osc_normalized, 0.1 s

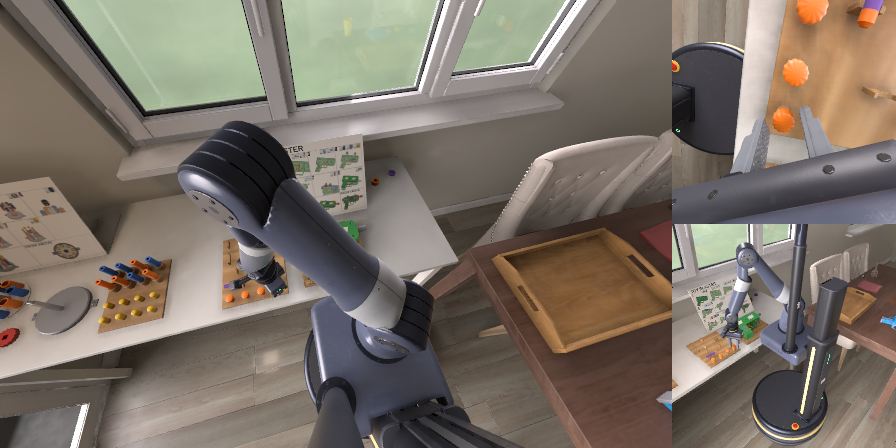R 264 282 783, 0 1 -100, 86 50 1, 36. Base. Head -13 58. Camera 8 139 1518, 52 -12 -85, -23 -97 0

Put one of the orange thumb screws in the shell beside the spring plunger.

[0.000, 0.000, 0.000, 0.000, 0.000, 0.000, 0.78, 0.000, 0.000, 0.000, 0.000, 0.000]
